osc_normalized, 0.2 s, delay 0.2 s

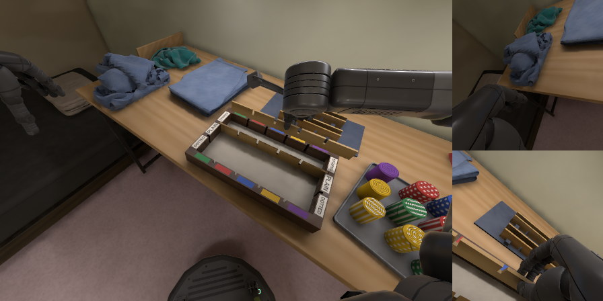R 471 -275 131, 8 -9 -99, 72 -69 12, 1, tips 15 39 124, 24 54 125, 6 55 125, -10 42 56, -22 42 51. L 497 284 237, 0 0 -100, -100 0 0, 96, tips 15 12 123, 21 -106 124, 4 -106 125, -13 -107 122, -28 -104 102. Base. Head -11 43. Camera 154 -16 467, 59 -14 -79, -19 -98 3

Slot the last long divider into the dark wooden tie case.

[-0.123, 0.194, -0.063, 0.013, 0.016, 0.007, 1.00, 0.000, 0.000, 0.000, 0.000, 0.000, 0.000, 0.000, 0.000, 0.000, 0.000, 0.000, 0.000, 0.000, 0.000, 0.000, 0.000, 0.003, -0.001, 0.000, 0.000, 0.000, -1.00, 0.000, 0.000, 0.000, 0.000, 0.000, 0.000, 0.000, 0.000, 0.000, 0.000, 0.000, 0.000, 0.000, 0.000, 0.000, 0.000, 0.000, 0.000, 0.000, 0.000]
